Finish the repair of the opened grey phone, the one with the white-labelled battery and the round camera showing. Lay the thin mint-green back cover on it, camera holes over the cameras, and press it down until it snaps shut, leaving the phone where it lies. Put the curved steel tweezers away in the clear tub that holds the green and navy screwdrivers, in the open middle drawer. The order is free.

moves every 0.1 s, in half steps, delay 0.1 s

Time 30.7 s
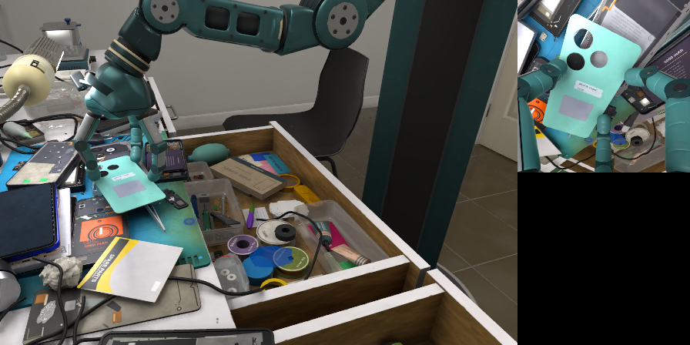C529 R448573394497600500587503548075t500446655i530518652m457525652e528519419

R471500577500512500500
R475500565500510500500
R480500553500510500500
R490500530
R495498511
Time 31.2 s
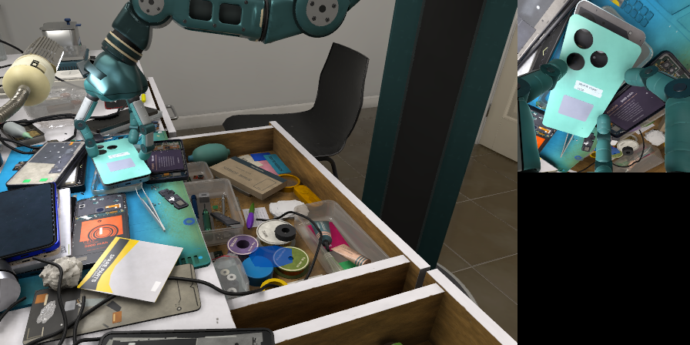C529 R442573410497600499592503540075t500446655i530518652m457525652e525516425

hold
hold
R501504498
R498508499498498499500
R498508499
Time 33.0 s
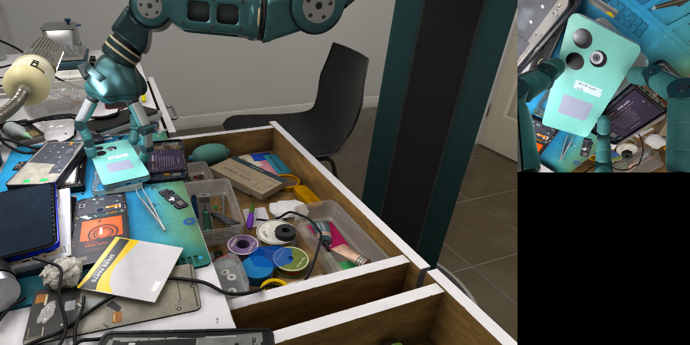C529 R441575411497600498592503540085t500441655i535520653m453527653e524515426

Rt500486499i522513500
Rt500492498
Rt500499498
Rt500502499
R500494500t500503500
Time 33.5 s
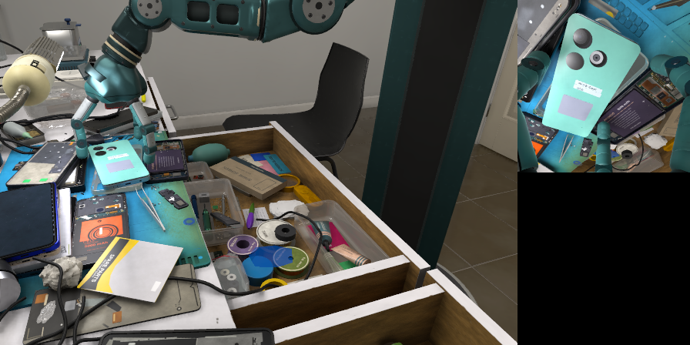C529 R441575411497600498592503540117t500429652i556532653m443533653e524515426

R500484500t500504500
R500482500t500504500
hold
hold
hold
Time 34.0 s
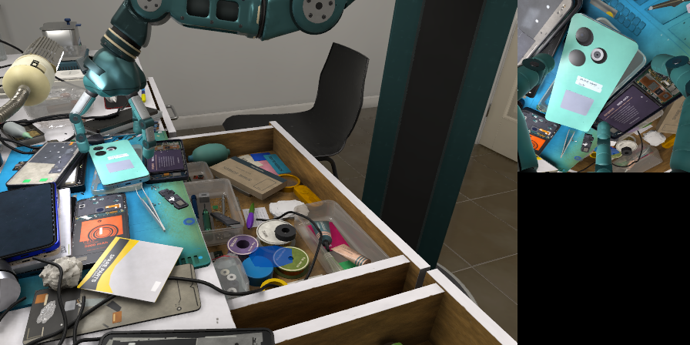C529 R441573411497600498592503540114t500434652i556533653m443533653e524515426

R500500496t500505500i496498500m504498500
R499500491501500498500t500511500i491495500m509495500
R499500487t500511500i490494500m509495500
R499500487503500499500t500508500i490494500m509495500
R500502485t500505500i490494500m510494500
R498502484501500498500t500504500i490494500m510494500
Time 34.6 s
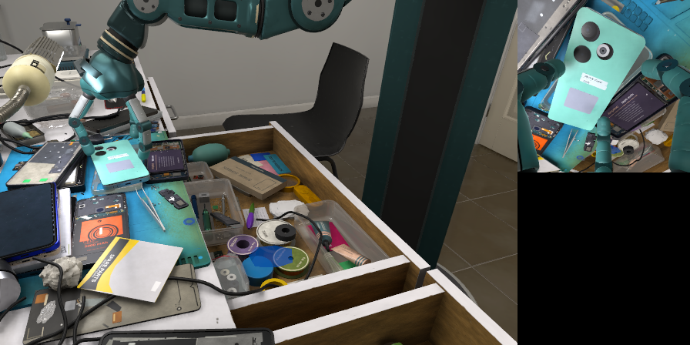C529 R441573409498600500592502540091t500445653i546526653m453527653e523514425

R498502484t500505500i490494500m510494500
R500502485501500498500t500508500i496497500m505497500
R501502487501500498500t500512500i495497500m505497500
R500502489501500498500t500504500i498499500m502499500
Rt500508499i486492497m514492497
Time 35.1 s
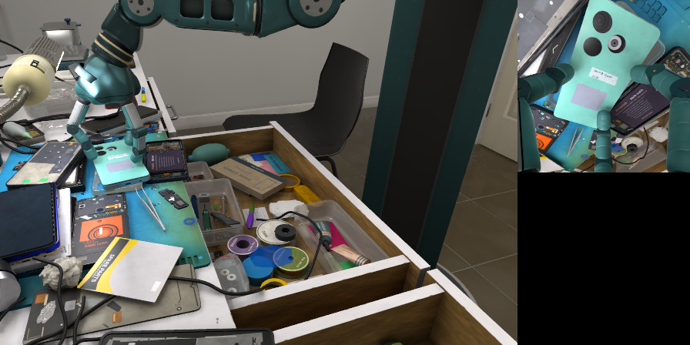C529 R440573405500600500592500540067t500457653i535520653m464521653e522512423

Rt500502500i498499500m502499500
Rt500507499i493496498m507496498
R500500500t500502500i505503501m496503501
hold
hold
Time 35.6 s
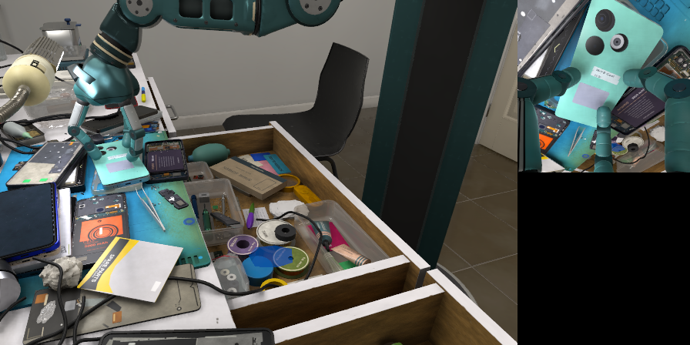C529 R440574405500600500592500540056t500462652i531518652m469518652e521512422

hold
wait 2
R500506500
R500514500
R500518500
R500518500
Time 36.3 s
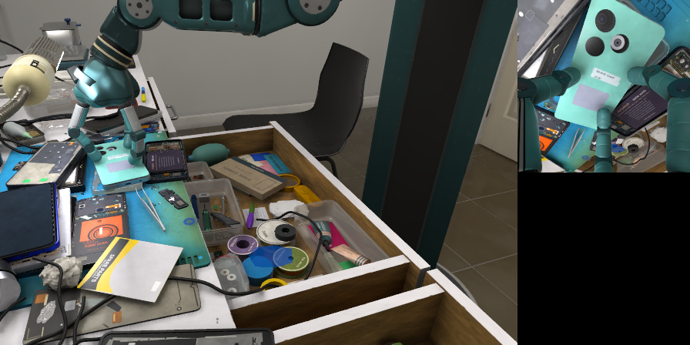C529 R440575405500600500592500540059t500462652i533519652m467519652e521511422

R502524501
R502530501
R502534501
R502536501t500499501
R500538500
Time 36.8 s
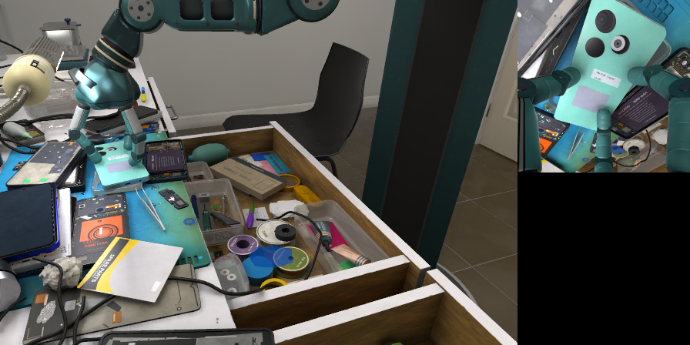C529 R440575405499600500592501540059t500462652i533519651m467519651e520510422

Rt500502500i497498500m503498500
R502540501t500506499i492495499m508495499
R502538501t500510497i488493497m513493497
R502528501t500509498
R504518502i490494498m511494498
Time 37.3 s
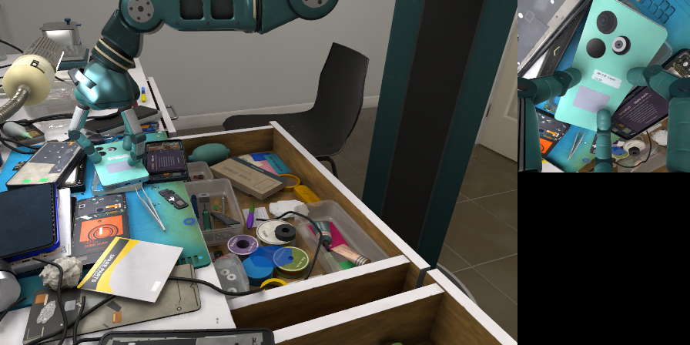C529 R440576405499600500592501540050t500466651i528516650m470517650e520510422

R507504503t500502501i499499501m503498501
R511494505t500498501i504502502m497502502
R508488501t500491503i511506504m489506504
R502484501t500491502
Rt500494501
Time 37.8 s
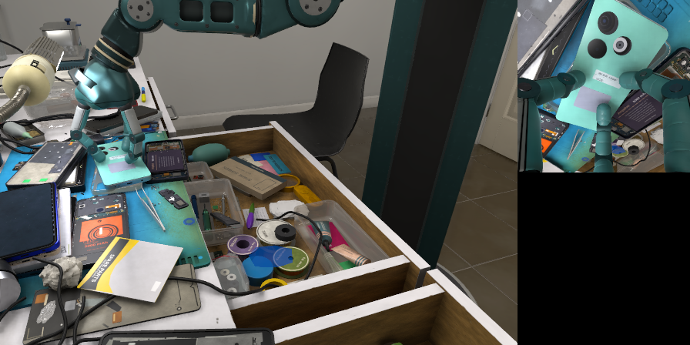C529 R440575405500600500592500540045t500467651i526515651m474515651e522512422

R500496500t500499500i503502500m497502500
hold
hold
R506500492500494500500t500503500i497498500m503498500
R511500485500486500500t500508500i492495500m508495500
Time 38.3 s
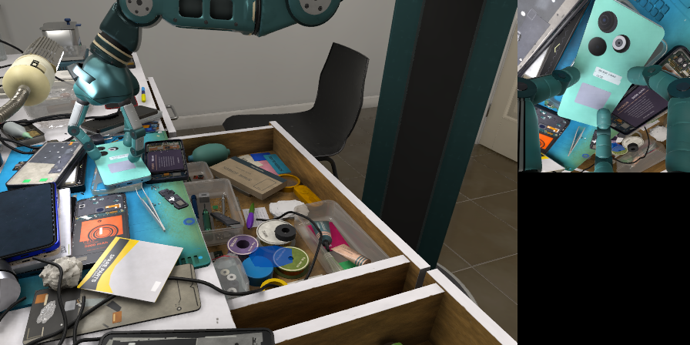C529 R441573404500600500591500541059t500462652i533519652m467519652e522512422

R515500478500478500500t500512500i490494500m510494500
R518500477500476500500t500512500i490494500m510494500
R522500472500472500500t500506500i496498500m504498500
R524500469500470500500t500508497i489493496m511493496
R525500467500468500500t500502500i498499500m502499500
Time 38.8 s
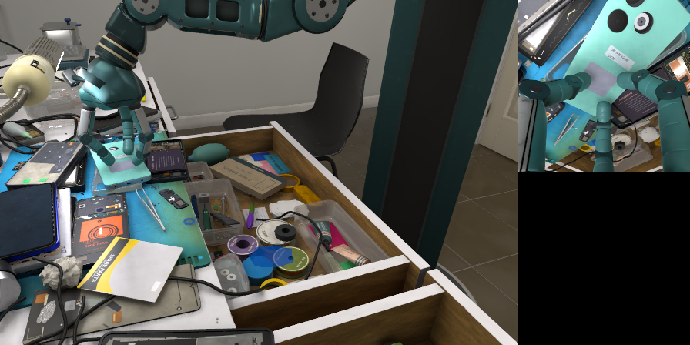C529 R445573399500600500581500558034t500475652i522513652m478513653e524514421

R525500467500466500500t500504499i495497498m505497498
R528500464499464497500t500514494i483490491m517490491
R529500462499462497500t500501501i500500501m500500501
R529500462498462499500t500507497i490494496m510494496
R529500462500462500500t500493504i509505505m491505505
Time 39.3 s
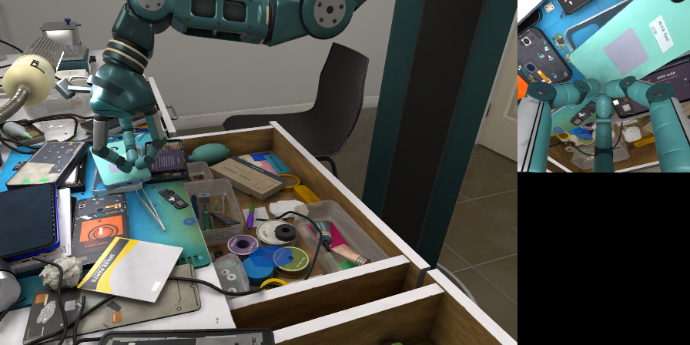C529 R452573389500600500557500582012t500484650i512507649m488507649e527517418

R529500462500462500500
R527500461500464500500i508505504
R526500463498464499500m496502502
R527500466499464497500
R526500468501466498500
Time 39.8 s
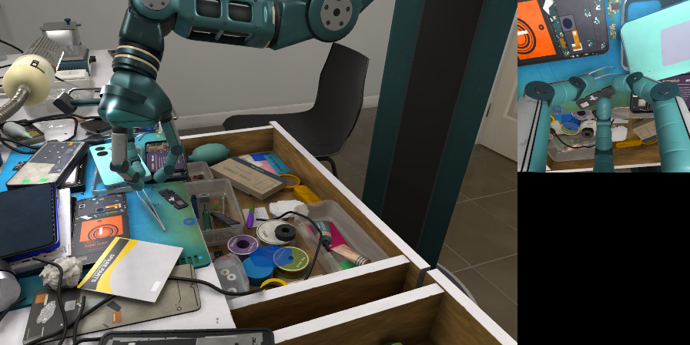C529 R459573379500600500527500596024t500480652i518510652m482510652e527516415

R524500469500470500500
R521500470500472500500
R519500475500474500500
R518498477498478499500
R514500482498482499500
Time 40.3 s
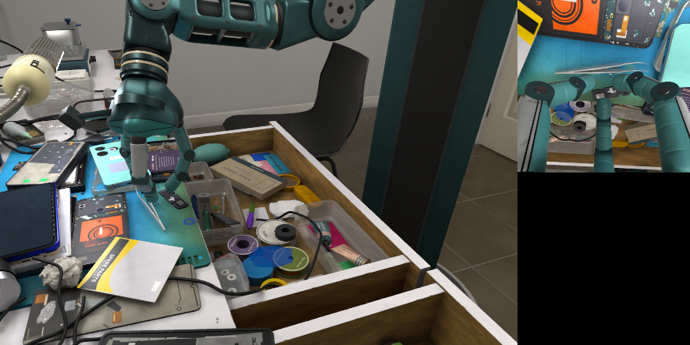C529 R465573372500600500503500600024t500479652i518510652m482510652e528516412

R508500490
R502500496501496498500
hold
R500500500500500500500
hold
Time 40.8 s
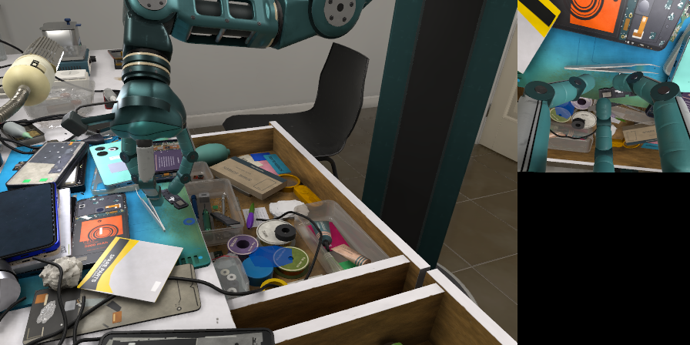C529 R466573371501600500498500600024t500479652i518510652m482510652e527515411

hold
R489504495
R480510492
R479514489
R484518491
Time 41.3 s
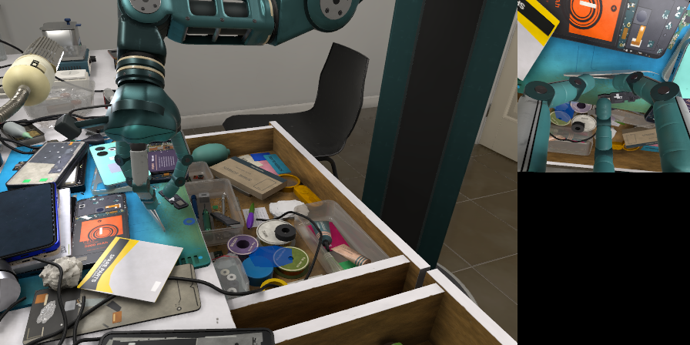C529 R463575369501600500498500600024t500479652i518510652m482510652e524511410

R491520496
R498520499
R502518501
R500514500
hold
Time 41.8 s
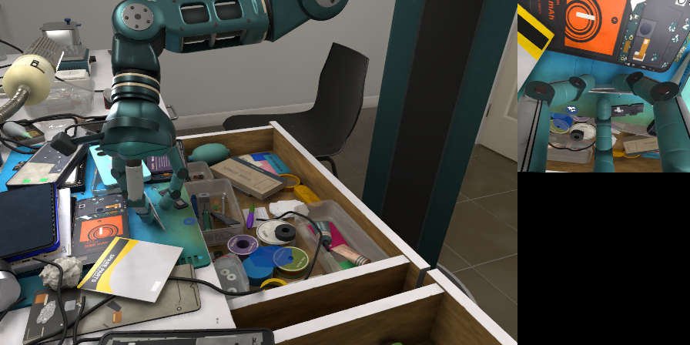C529 R462580369500600500498500600024t500479652i518510652m482510652e522508409

R500506500
hold
hold
Rt500502500i498499500m502499500
Rt500504500i496498500m504498500
hold
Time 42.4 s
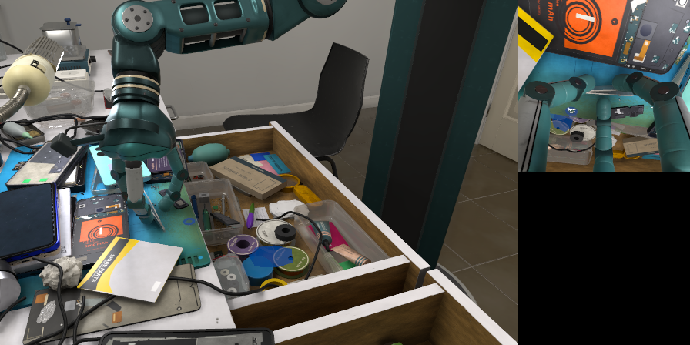C529 R462580369500600500498500600022t500481652i517510652m483510652e521507409

Rt500504500i496498500m504498500
Rt500504500i496498500m504498500
Rt500504500i496498500m504498500
Rt500504500i496498500m504498500
Rt500505500i496498500m502499500
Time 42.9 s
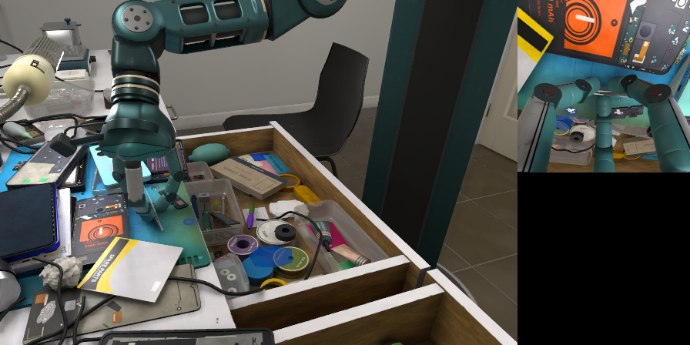C529 R462580369500600500498500600011t500486652i512507652m487507652e521507409

Rt500505500i496498500m499500500
Rt500505500i495497500
Rt500505500i495497500
Rt500505500i495497500
Rt500502498i497498498m504497498
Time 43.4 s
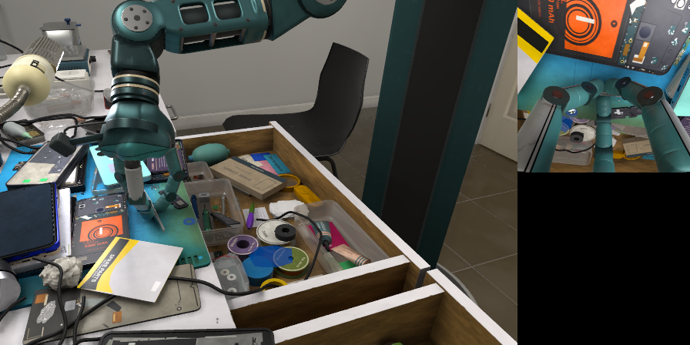C529 R461580369500600500498500600005t500492653i507504653m486508653e521507409

R504508502t500505496i493496495m509495496
Rt500508494i489494492m513492493
hold
hold
R504502502
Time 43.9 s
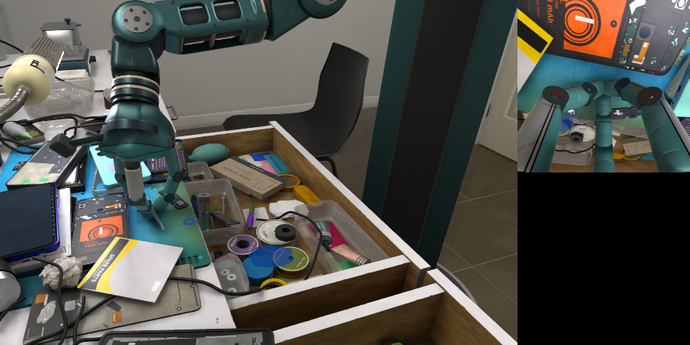C529 R461580369500600500498500600001t500493651i506504652m489506651e521507409

R504500502
R502494501
R500486500
R500478500
R500476500
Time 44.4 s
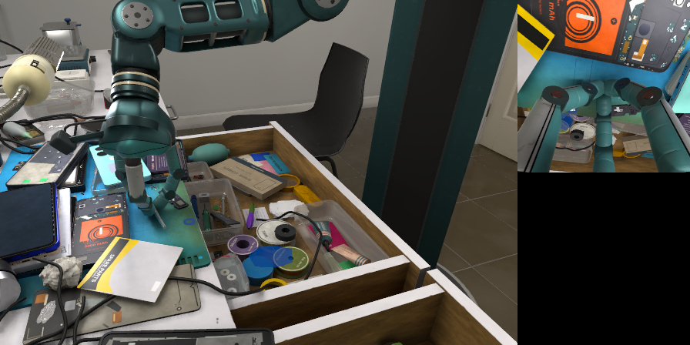C529 R462578369500600500498500600001t500493652i506504652m489506651e522509409

R500474500
R500474500
R500482500
hold
hold
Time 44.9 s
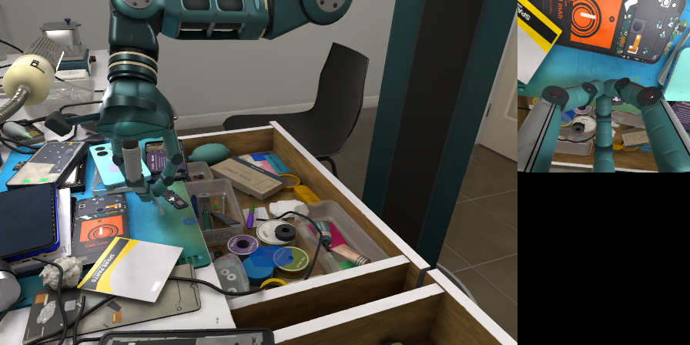C529 R462573369500600500498500600001t500493652i506504652m489506651e523509409

hold
R514500523494510504500
R530498547489518506500
R544500566484524508500
R547496574483528510500
R555498581480530511500
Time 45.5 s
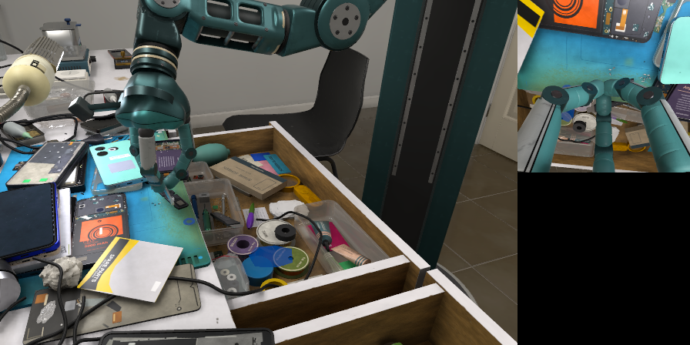C529 R467572378495600492511508599001t500493652i506504652m489506651e538526420

R556498584480532511500
R553504580480532511500
R543516568483528510500
R531534552488522508500
R516554530494512504500
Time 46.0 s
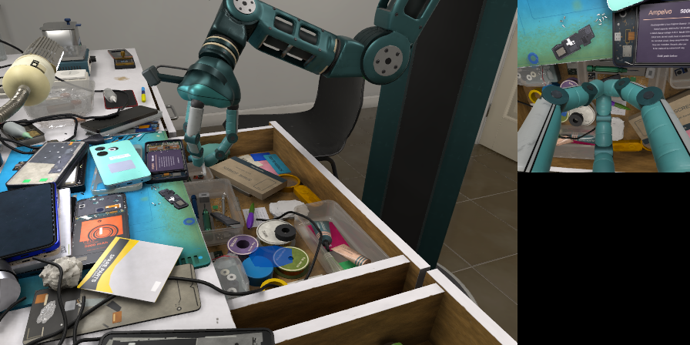C529 R480574397481596479533527590001t500493652i506504652m489506651e562539431

R503570514
R494580504
R494580500
R496564498
R500544500
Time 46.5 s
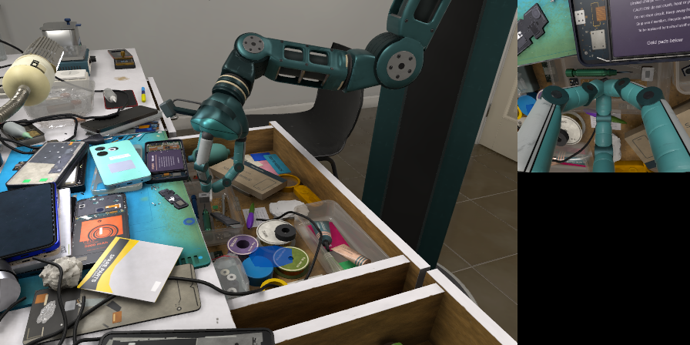C529 R480592400480595478536528589001t500493652i506504652m489506651e564540432

R500528500
R500518500
R500508500
hold
hold
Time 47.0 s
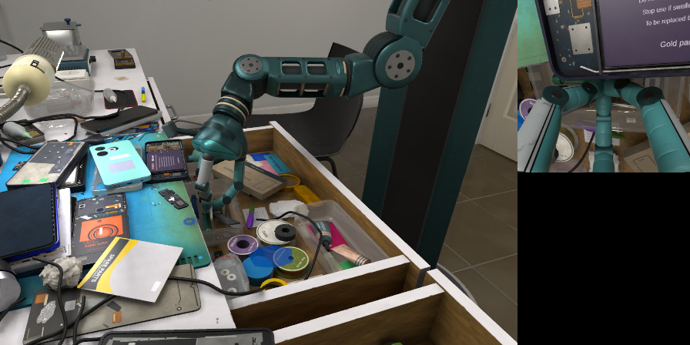C529 R480598400479595478536528589001t500493652i506504652m489506651e564540432

Ri491495494m509495495
Rt500502498i496498497m505497497
Rt500495500i504502500m499500500
Rt500491501i508505501m496502501
Ri508505501
Rt500493501i507504501m497502501
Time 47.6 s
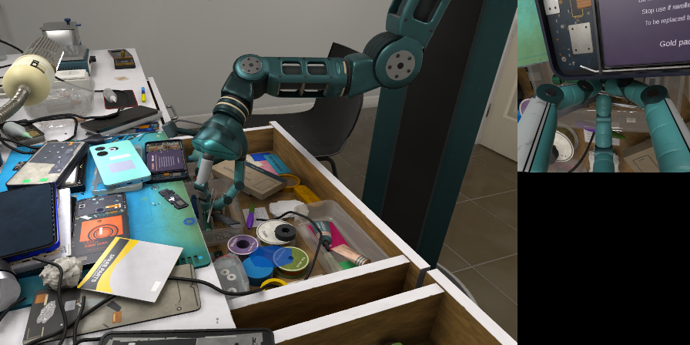C529 R480598400479595478536528589010t500487652i511506652m487508652e564540432

Rt500497500i503502500
Rt500499500i501500500
R500498500
R502492501
R505484504
R508470508
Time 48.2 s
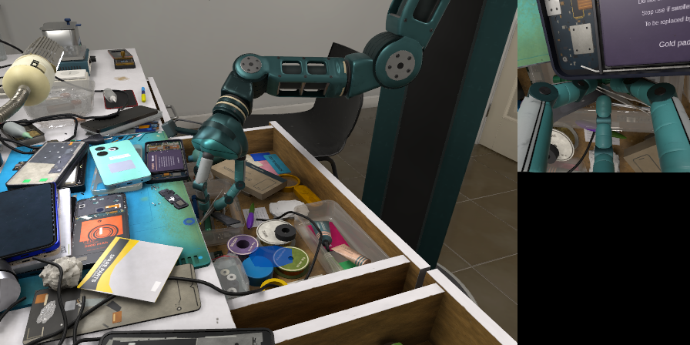C529 R480596400479595478536528589018t500483652i515509652m485509653e564540432

R510456508m501500500
R510440508
R511428505
R511418505
R512414503
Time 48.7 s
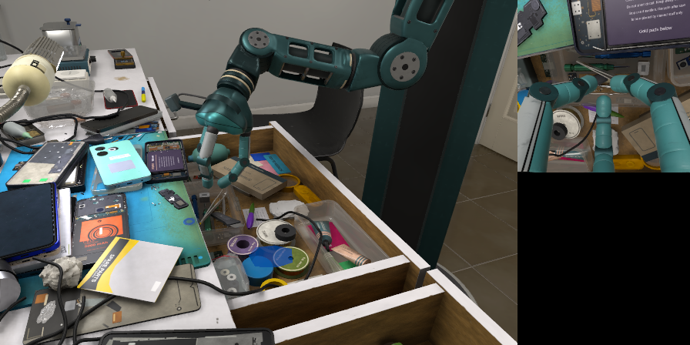C529 R482582401479595478536529589017t500483652i515509652m485508653e567541432

R512412503
R510424502
R506456502
hold
hold
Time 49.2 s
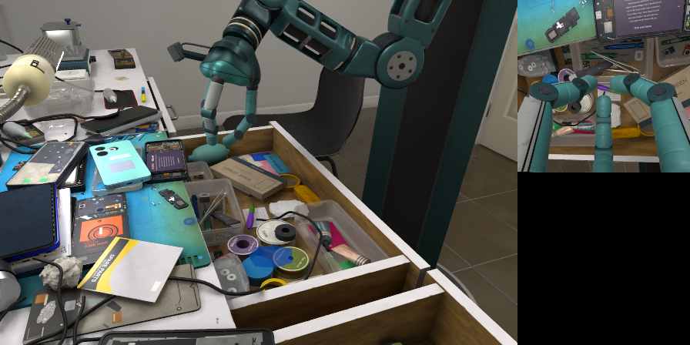C529 R485565402479595478536528589017t500483652i515509652m485508653e565540432

R501500498
hold
hold
hold
hold
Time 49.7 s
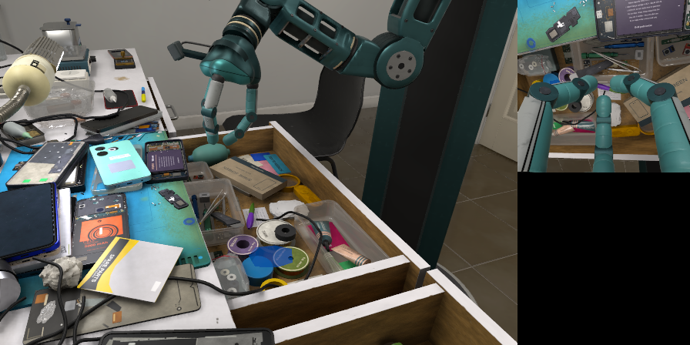C529 R485565402479595478536528589017t500483652i515509652m485508653e565540432

hold
hold
hold
hold
hold
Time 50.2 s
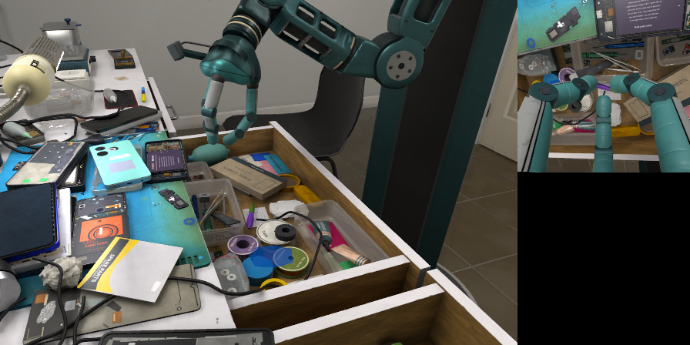C529 R485565402479595478536528589017t500483652i515509652m485508653e565540432

done
